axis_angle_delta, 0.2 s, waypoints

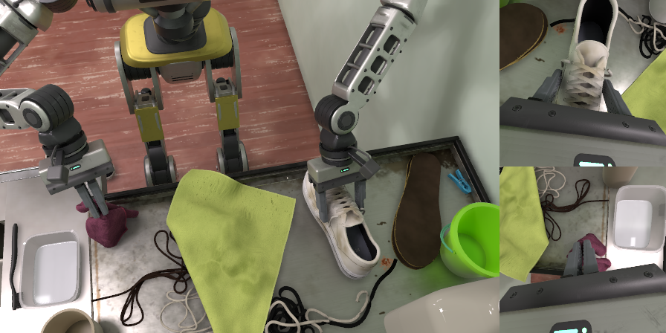R 465 -192 994, 53 13 -84, 24 -97 0, 5. L 535 270 944, 57 7 -82, 11 -99 0, 69. Camera 795 -4 1741, -44 12 -89, 20 98 4

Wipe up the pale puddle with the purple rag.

right position: -3.6 0.1 1.9; rotation: -0.19 0.97 -0.14 0.1; gripper: 0.7
left position: 0.0 0.0 0.0; rotation: -0.92 -0.38 0.09 0.1; gripper: 5.9
